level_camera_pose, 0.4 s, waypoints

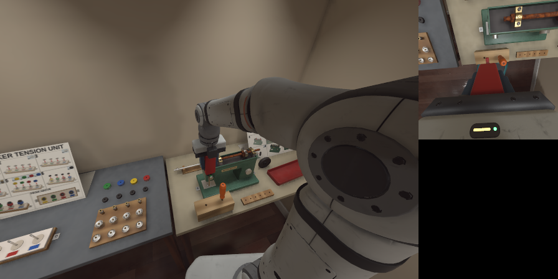R -1 436 400, 0 100 1, 95 -1 32, 42. Base. Camera 767, 0 62 79, 100 0 0
R500609350500600501595499532042 B500500500

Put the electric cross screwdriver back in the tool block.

R496639343500600500594500533030
